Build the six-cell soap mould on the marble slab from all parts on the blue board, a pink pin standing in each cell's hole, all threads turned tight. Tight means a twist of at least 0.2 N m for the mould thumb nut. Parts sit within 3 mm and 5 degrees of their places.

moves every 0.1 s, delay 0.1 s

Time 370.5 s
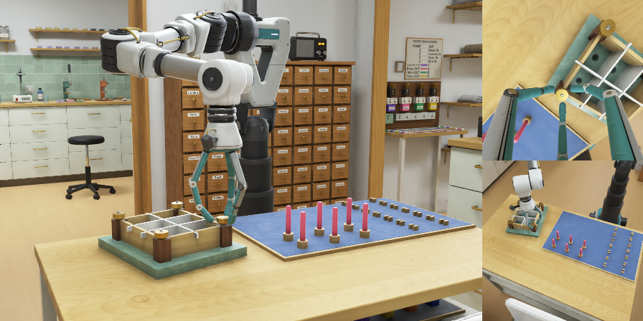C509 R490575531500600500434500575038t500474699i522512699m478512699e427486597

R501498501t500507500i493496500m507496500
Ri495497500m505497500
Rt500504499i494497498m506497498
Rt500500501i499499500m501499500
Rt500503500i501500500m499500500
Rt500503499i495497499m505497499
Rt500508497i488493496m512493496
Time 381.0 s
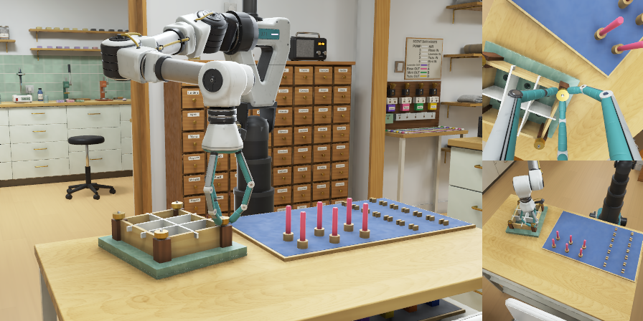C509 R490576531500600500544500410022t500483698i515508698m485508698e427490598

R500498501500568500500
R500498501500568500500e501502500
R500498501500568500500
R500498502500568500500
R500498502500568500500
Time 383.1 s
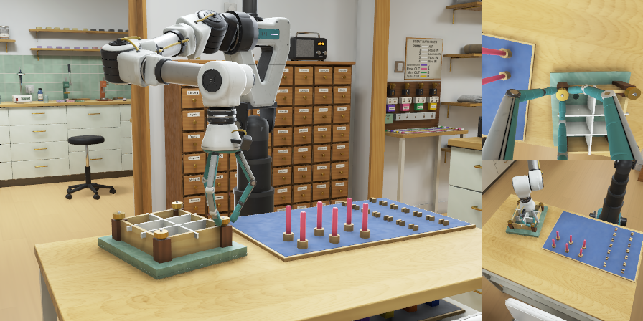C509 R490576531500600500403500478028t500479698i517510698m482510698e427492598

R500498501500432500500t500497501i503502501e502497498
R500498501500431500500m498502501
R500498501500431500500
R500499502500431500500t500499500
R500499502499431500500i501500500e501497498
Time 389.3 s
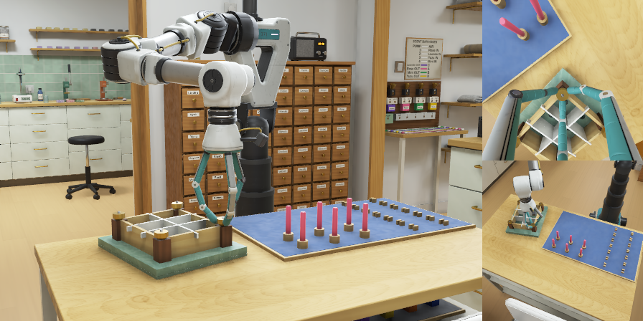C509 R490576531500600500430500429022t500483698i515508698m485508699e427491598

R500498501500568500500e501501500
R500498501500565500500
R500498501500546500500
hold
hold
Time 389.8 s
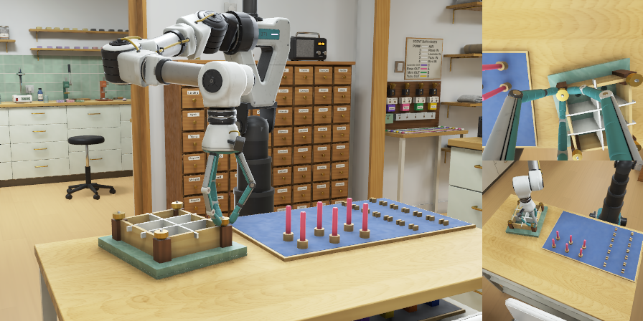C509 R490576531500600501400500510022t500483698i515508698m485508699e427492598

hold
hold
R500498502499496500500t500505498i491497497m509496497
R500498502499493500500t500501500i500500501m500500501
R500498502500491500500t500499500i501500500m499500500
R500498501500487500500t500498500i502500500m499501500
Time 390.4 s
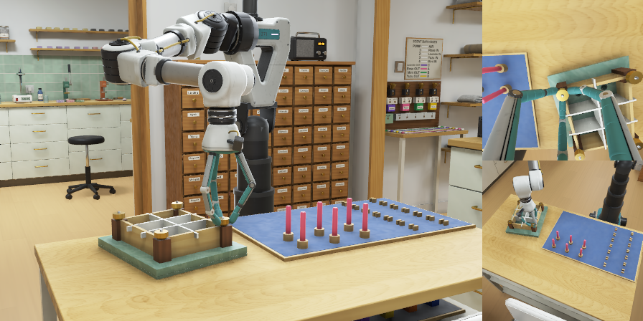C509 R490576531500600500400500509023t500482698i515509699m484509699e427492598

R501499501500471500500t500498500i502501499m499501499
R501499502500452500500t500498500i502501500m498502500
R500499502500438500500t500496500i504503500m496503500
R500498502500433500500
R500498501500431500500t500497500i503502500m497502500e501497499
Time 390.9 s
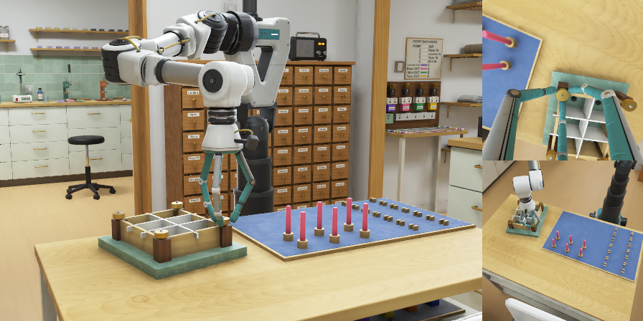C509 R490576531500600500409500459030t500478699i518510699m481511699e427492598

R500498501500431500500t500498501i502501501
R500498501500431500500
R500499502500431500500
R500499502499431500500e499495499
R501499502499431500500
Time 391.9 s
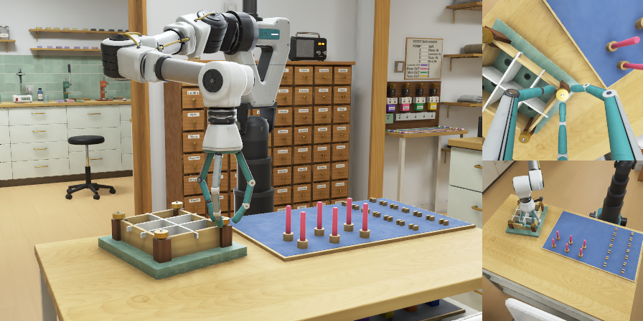C509 R490576531500600500580500441038t500475700i522513700m478512699e427489598

R501498502500431500500
R501499502500431500500e502496498
R500499502499431500500
R500498501499431500500
R500498501499432500500
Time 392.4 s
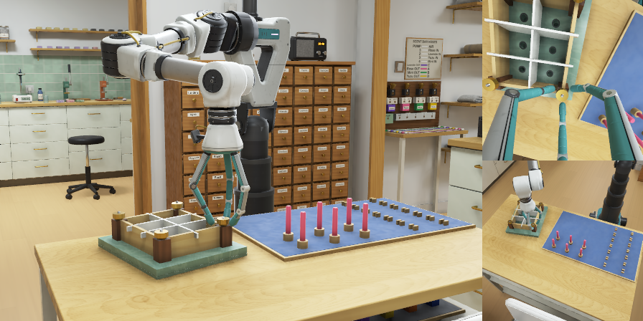C509 R490576531500600500592500540038t500475700i522513700m478512699e427488597

R500498501500432500500
R500499501500432500500
R500499501500431500500
R501499502499431500500e500496499
R501498502499431500500
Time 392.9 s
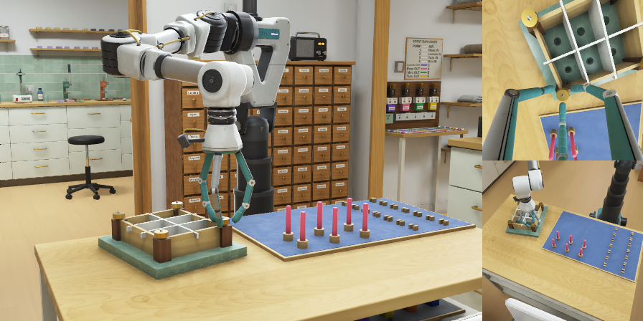C509 R490576531500600501512499599038t500475700i522513700m478512699e427488597

R500498502499435500500
R500498502500455500500
R500498501500477500500
hold
hold
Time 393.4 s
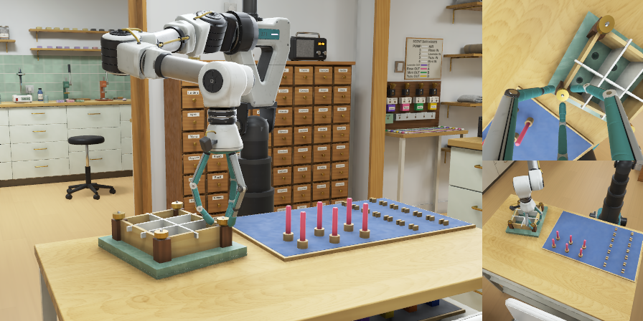C509 R490576531500600500436500577038t500475700i522513700m478512699e427486597

hold
Rt500503500i497498500m502499500
Rt500505500i495497500m504498500
Rt500505500i495497500
Rt500505500i495497500m504498500
Rt500505500i495497500m504498500
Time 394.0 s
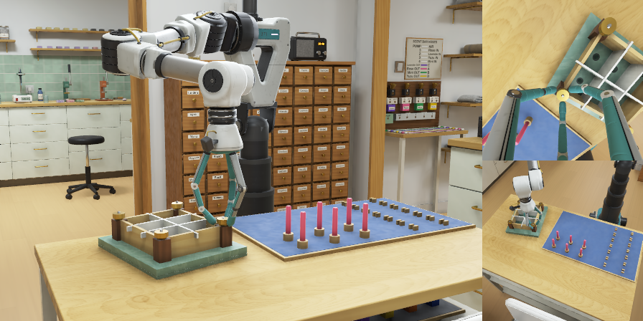C509 R490576531500600500435500576029t500479700i518510700m481511699e427486597

Rt500505500i499499500m504498500
Rt500501499i498499499m501500500
Rt500506498i491495497m507496498
Rt500510496i485491494m512493495
Rt500511497
R500498502500501500500
R500498502500509500500i487493495
R500498502500521500500
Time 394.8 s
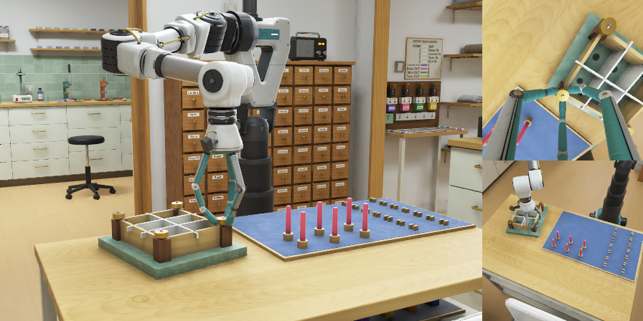C509 R490576531500600500436500577023t500483699i516508699m484509699e427486597

R500498501500540500500
R500498501500557500500
R500498501500568500500
R500498502500571500500
R500498502500572500500t500511497i484493495m512490496e501502500
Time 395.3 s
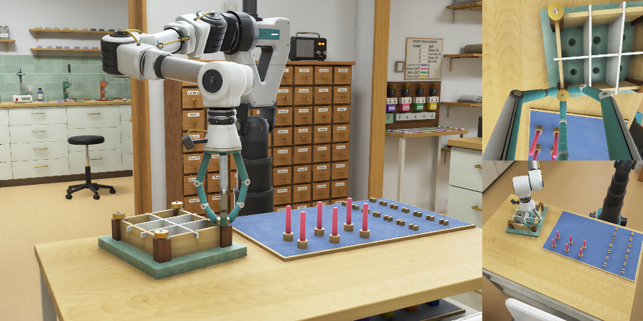C509 R490576531500600500503500600022t500483699i516508699m485510699e427487597

R500498502500572500500t500512496i482492494m513489495
R500498501500572500500t500514495i480491493m515488494
R500499501500572500500i481491493
R501498501500572500500t500513496e502502499
R501498501500572500500
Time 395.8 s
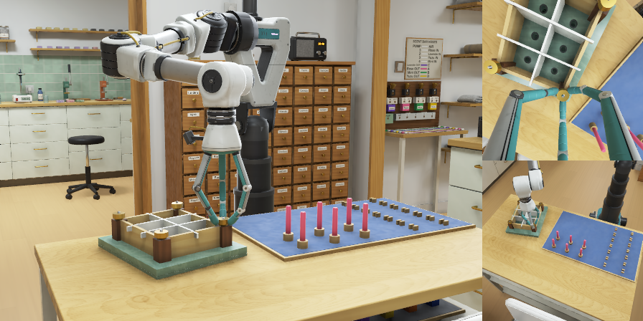C509 R490576531500600500590500543022t500484699i515509699m485509699e427488598

R501498501500572500500
R501498501500573500500
R500498501500573500500
R500499501500572500500e501501500
R500498501500572500500
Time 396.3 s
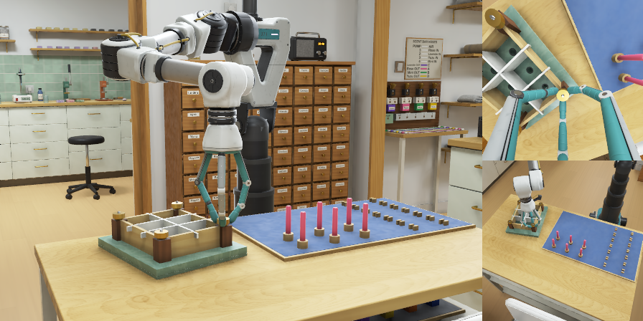C509 R490576531500600500580500440022t500483699i515509699m485509699e427490598

R500498501500568500500
R500499501500548500500
R500498501500525500500t500511496i483493494m512490495
Rt500509497i485496495m509492496
Rt500511497i483495495m510490496
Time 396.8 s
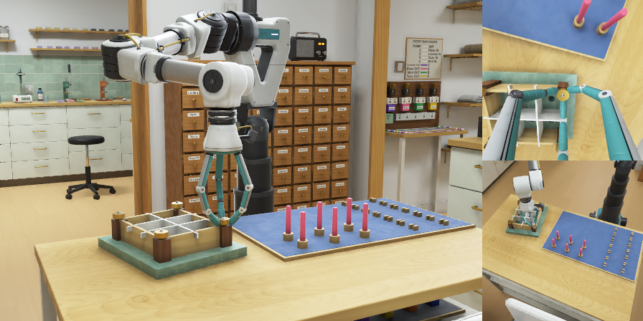C509 R490576531500600500517500402022t500483699i516507699m486510699e427490598

Rt500512497i481494494m512489495
R500498501500502500500t500517494i475491491m518485492
R499499501500512500500t500528488i462483482m531478483
R499499501500523500500t500534485i455479476m538473478
R498498501499532500500i454479475m538473477
R498498501499536500500m537472477
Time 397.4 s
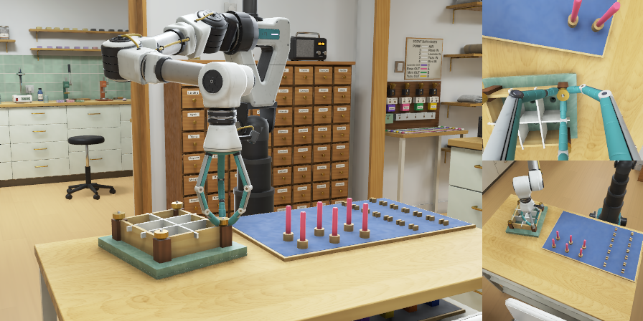C509 R490577531500600501505501400020t500484698i516507699m487510698e427490598

R498498502499537500500i453480475m536471478
R498498502500536500500i452483476m534470479
R498498502500533500500i450486475m531468479
R498498503500531500500i449487475m529467479
R498498503500528500500i448489475m528466479e499498500
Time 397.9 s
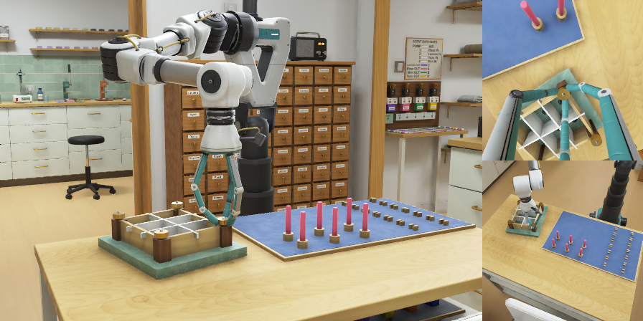C509 R489577532500600500454500411020t500484698i519503699m492512698e426491598

R498498503500525501500
R498498503500521501500t501533486i447490475m527464480
R498498503500518501500t501533486i446491475
R498498503500515500500t501533485i445492474m526463479
R498498503500512500500t501533486i445493474m526462479
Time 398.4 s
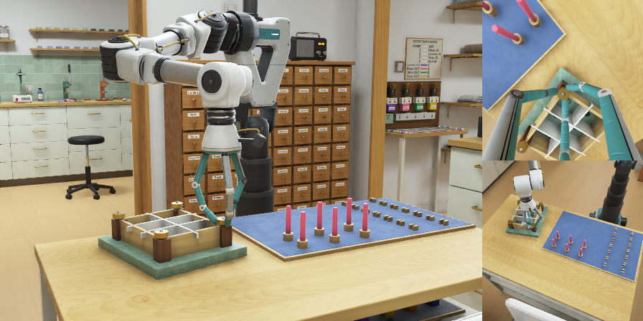C509 R490577532500600500427500432020t500485698i519503699m492512698e426491599

Rt501532486i444493474m525461479
Rt502532486i444494474m525460479
Rt502532486i443495473m525460479
Rt502532486m524459479
Rt502532486i442496473
Rt501525490i454492480m523471484
Rt501509497i485497496m507490496
Rt500499500i501500500m500501500
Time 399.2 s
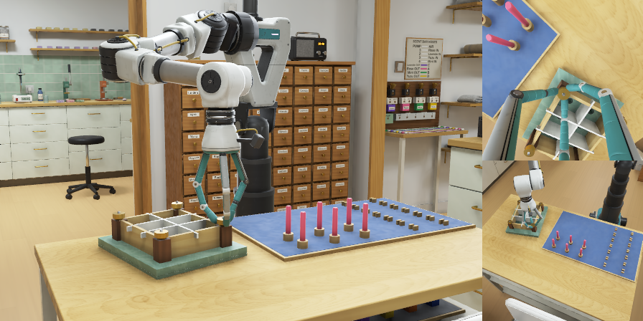C509 R490577532501600499421500439020t500485698i519504699m491511698e425491599

Rt500499500i500501500m499501500
Rt500499500i500503500m497501500
Rt500499500i499503500m497501500
Rt500495500i501505500m493503501
R500498502t500493500i499507499m492501501
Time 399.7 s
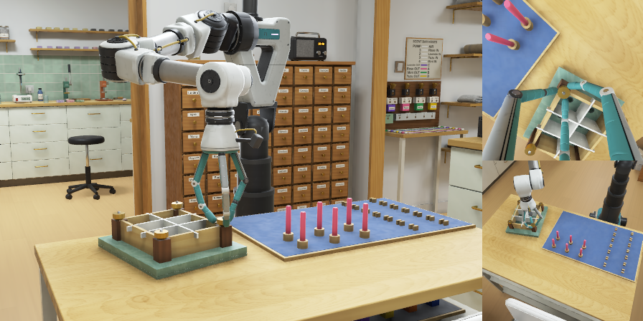C509 R489577532500600500420500440027t500482698i524505700m489513698e425491599

Rt500493500i498508499m492500501
Rt500497501i498505500m495499501
R501498501t500500501i499501500m497499501
R502498499m498499501
R503498497
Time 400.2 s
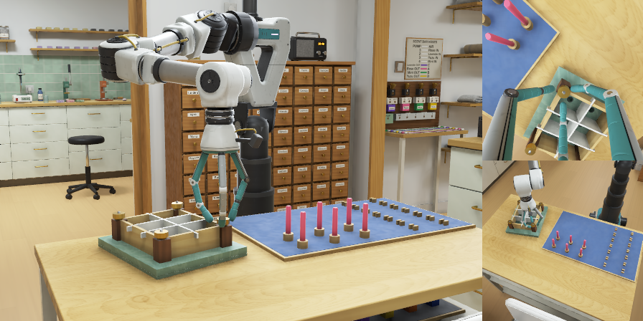C509 R489577533500600500420500440038t500474699i522513699m479513699e425491599

R503499498
hold
hold
hold
R501497502t500501500i499500500m501500500
R500495501
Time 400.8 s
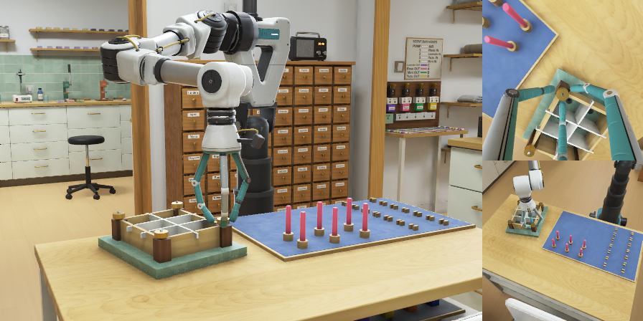C509 R490577531500600500420500440038t500475699i522513699m478513700e426491598

R500490501
R500485502
R503477503
R509472506
R524471513500495500500
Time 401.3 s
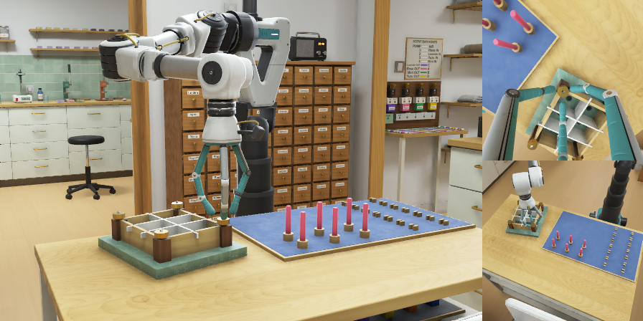C509 R490571532500600500420500440036t500476699i521513699m479513700e426490598

R539475521500489500500
R553481528500482501500
R560485532500477501500e528506487
R563490533500475500500
R560495532500475500500
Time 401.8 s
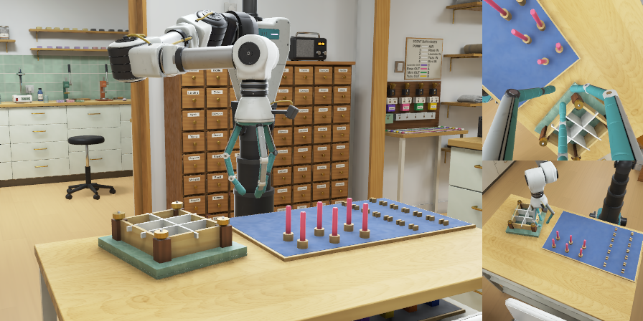C509 R509562541500600500435500424036t500476699i521513699m479513700e432491595

R548505527501483500500
R534512519501491500500
R518516511
R507516505
R501510502
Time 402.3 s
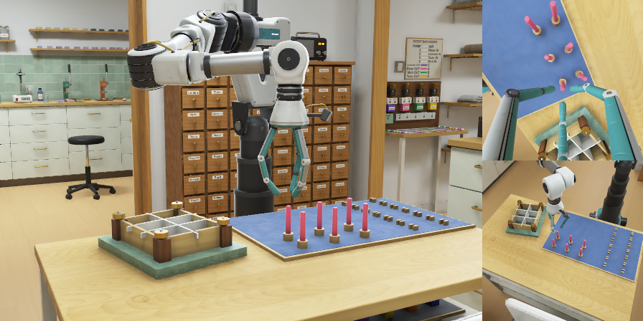C509 R526566550500600500451500413036t500476699i521513699m479513700e444495591

R500505501
R500501501
hold
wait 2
R500501501499500500500t500503500i498499500m503498500
R499505501t500505500i496498500m504497500
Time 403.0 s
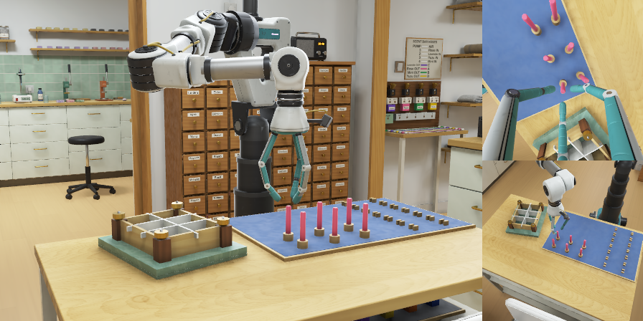C509 R527569550500600500451500413036t500476699i521513699m479513700e444497592

R499511501i496498500
R499515501m503498499
R500515501t500507498i492495498m510494497
R500512502t500500501i499499500m501500500
R501506502t500498501m498501501
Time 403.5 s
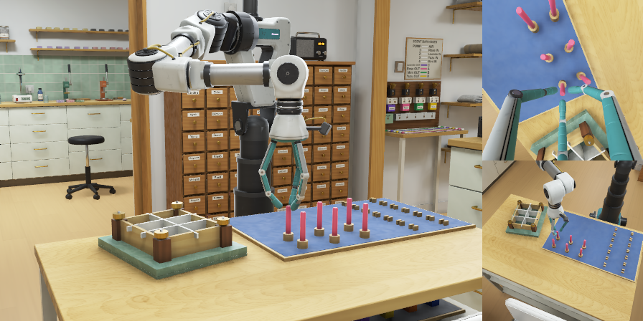C509 R526574550500600500451500413023t500482699i516509699m486508699e444498592

R501502502t500496501
R501500501
Rm499501500
hold
hold
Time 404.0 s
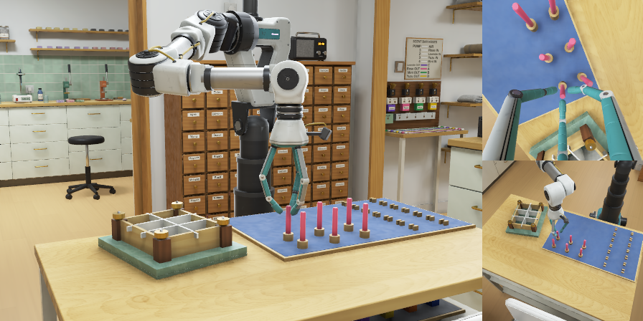C509 R526576550500600500451500413025t500480700i516509699m484510699e444499593

Rt500503500i498499500m502498500
Rt500505500i497498500m504497500
Rt500505500i497498500
Rt500505500i497498500m504498500
Rt500505500i497498500m504498500
Rt500505500i497498500m504498500
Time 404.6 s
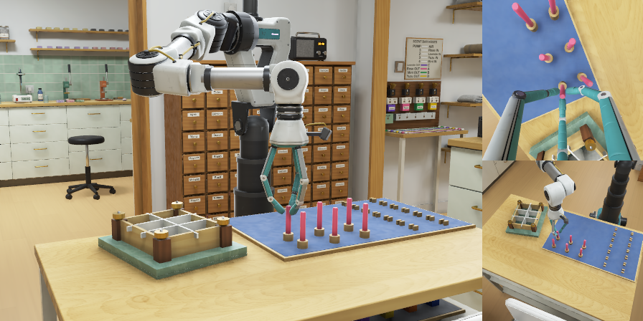C509 R526576550500600500451500413014t500487700i512507699m488507699e444499593

Rt500505500i497498500m504498500
Rt500501500i496498500m501500500
Rt500504498i496498498m505497498
Rt500508497i491495496m510494496
R500498501t500510496i489494495m513493494
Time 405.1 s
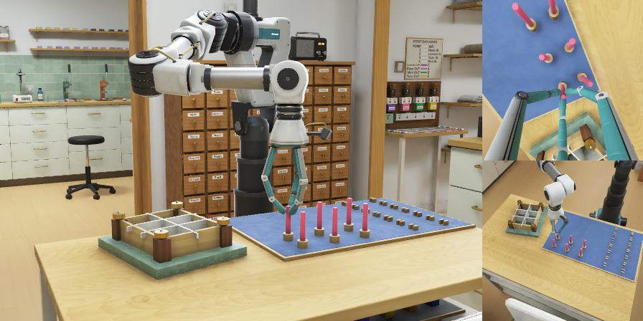C509 R526576550500600500451500413009t500491699i510506699m491505700e444499593

R500495502i489493496m512493495
R500490502t500508497
R500483502i488493495m512493495
R500477501
R500471501e498487496
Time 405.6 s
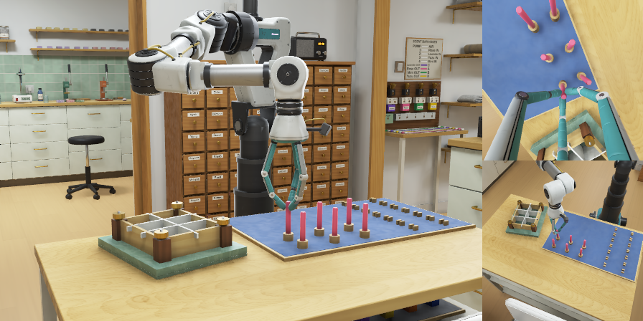C509 R526572550500600500451500413007t500492699i510506699m491505699e444498592

R500468501t500508497i487493495m513493495
R500472501t500509497
R500480502
R500488502
hold
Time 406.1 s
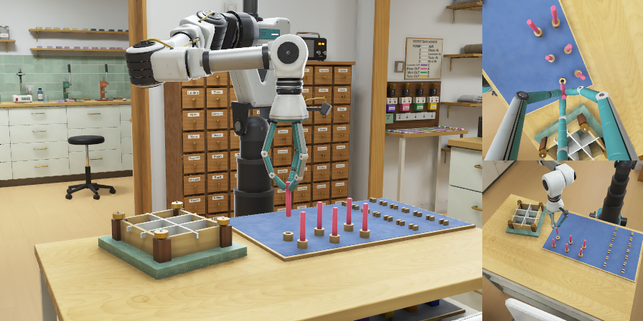C509 R526562550500600500451500413007t500492699i510506699m491505699e443494591

R501496501
hold
Ri486492494m514493494
hold
hold
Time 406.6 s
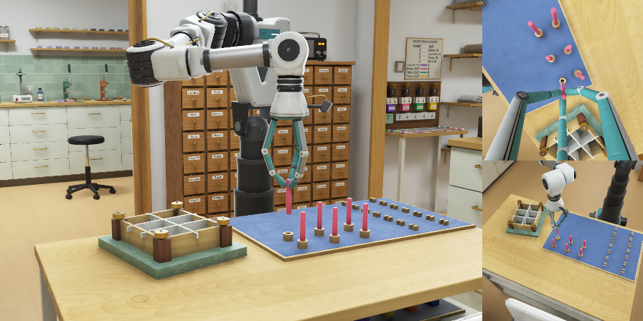C509 R526561550500600500451500413007t500492699i510506699m491505699e444493591

hold
hold
R500499501
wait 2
R497495500
R492491498
R480486492
R467484486500501500500
R453483479500508500500
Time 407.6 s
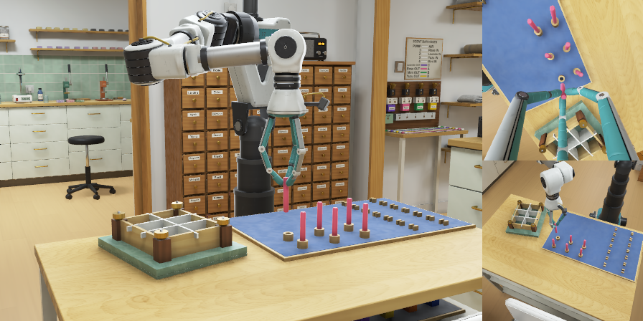C509 R524559549500600500451500413007t500492699i510506699m492505699e442492591

R443484475499516501500m515494494
R438487473499521501500
R436489471499521501500
R435492471499520501500
R435494471499519501500e476486512
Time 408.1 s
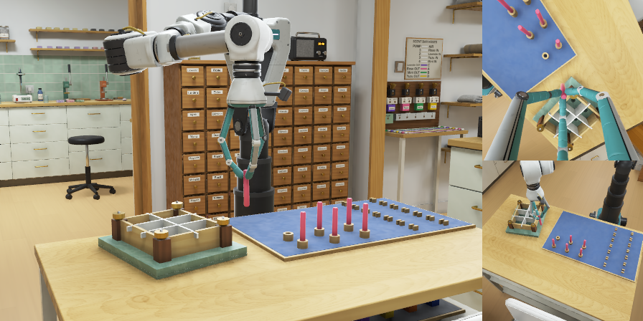C509 R500553537499600499434499425007t500492699i510506699m492505699e428486596

R436500471498520502500e479489512
R437507472498520502500e484492509
R444522475499515502500e490499507
R453533479499508501500
R470538487
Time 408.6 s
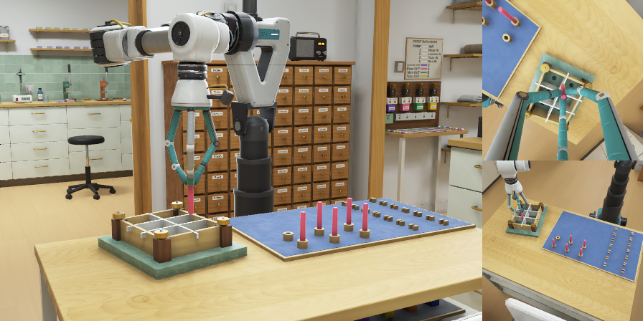C509 R472555524497600498415497447007t500492699i510506699m492505699e419482601

R484536494
R495528499
R499521501
R501512502t500508497i485494494
hold
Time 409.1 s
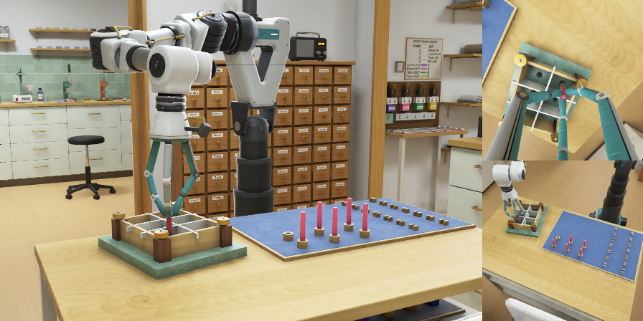C509 R463570520497600498414496449007t500492699i510506699m492505699e419485601

hold
hold
hold
R500501502
R501504502
R501507502
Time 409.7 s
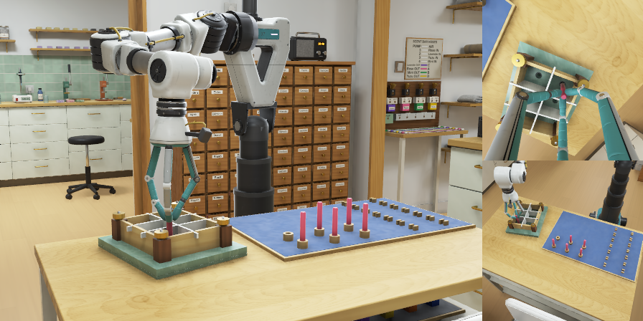C509 R463572520497600498414496449007t500492699i510506699m492505699e419485601

R501508501500499500500
R500508501
R500507502
R500504502
hold
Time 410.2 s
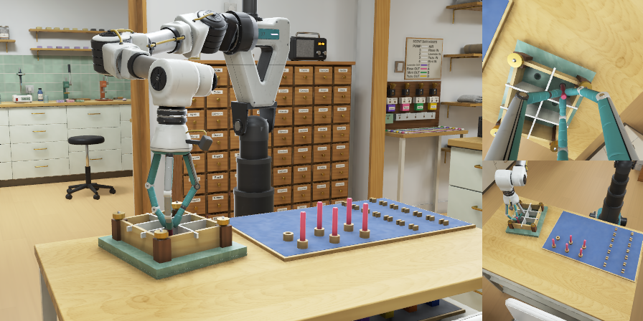C509 R464576520497600498414496448007t500492699i510506699m492505699e420487601

R500499501
hold
hold
Rt500504499i493496497m508497497
R501498502t500499500i500500501m500500501
Ri501500500m499500500
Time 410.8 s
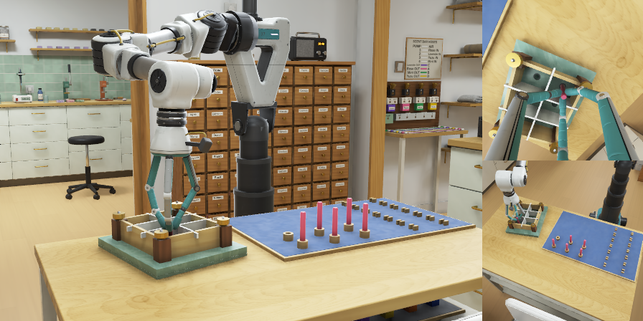C509 R463576520497600498414496448007t500492699i510506699m492505699e420487601

Rt500498500i501501500m499501500
R500498501t500498500i501501499m498501499
R500496501t500497500i502502500
R500491501t500492500i506503500m494503500
R501484502i505502500
R504477503t500495500i503501500
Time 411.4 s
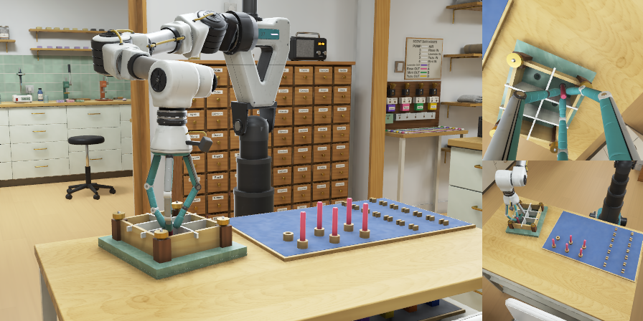C509 R464576520497600498414496448017t500486699i514509699m488507699e420487601

R511473504t500498500
R527475508
R545479512500498500500
R561484516500492499500
R569487518501485499500e527507485
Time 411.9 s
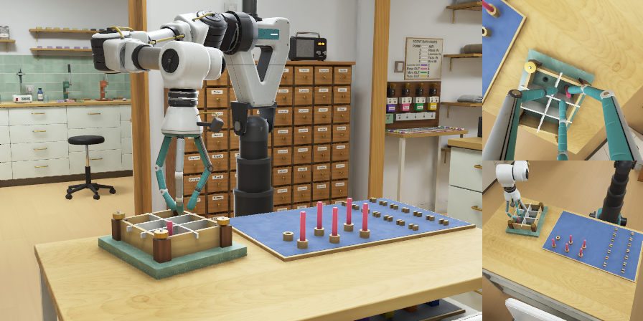C509 R471566522497600497415496448026t500481699i517510699m484509699e421486600

R573490519501482499500e533510483
R574491518501483499500e538511482
R574494519502484499500e542513483
R574494519502483499500
R573497519501484499500
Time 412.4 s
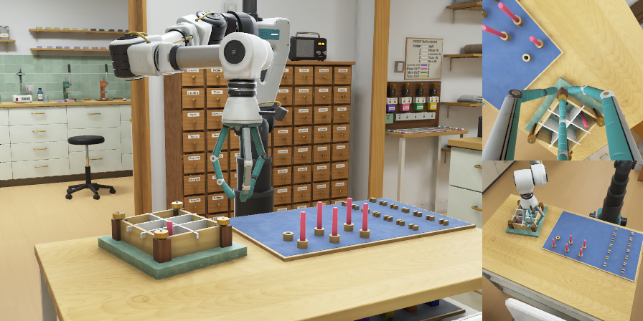C509 R503562529499600498429498430026t500481699i517510699m484509699e436490593

R569500517501487499500
R556507515500492499500
R542511511
R523515507
R510515504
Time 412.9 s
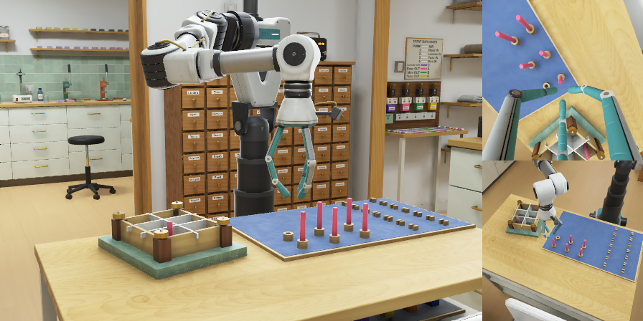C509 R531564536500600500442500418026t500481699i517510699m484509699e454495588

R502511502
hold
R499501501
R500500501500500500500
R500499501
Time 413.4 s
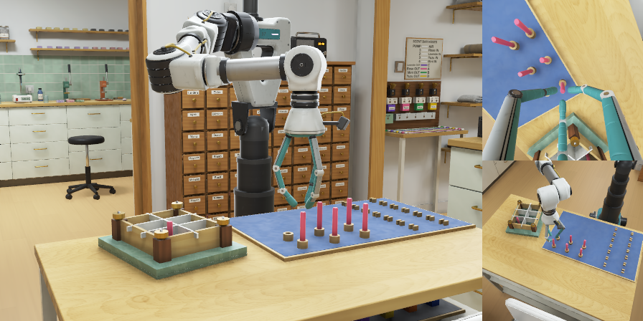C509 R533569537500600500442500418026t500481699i517510699m484509699e456497589

hold
R500498502
R500499502
R500505502
R500511501
R500516501
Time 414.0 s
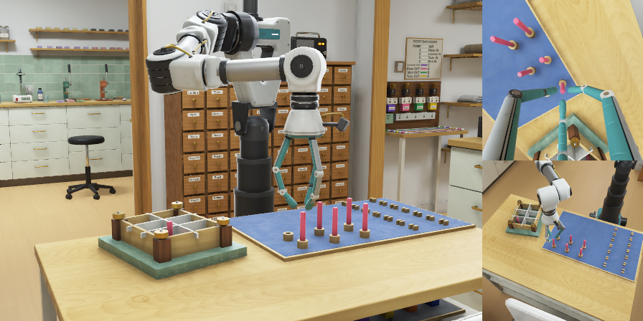C509 R533570537500600500442500418026t500481699i517510699m484509699e456498589

R500516501
R500511502
R500506502
hold
hold
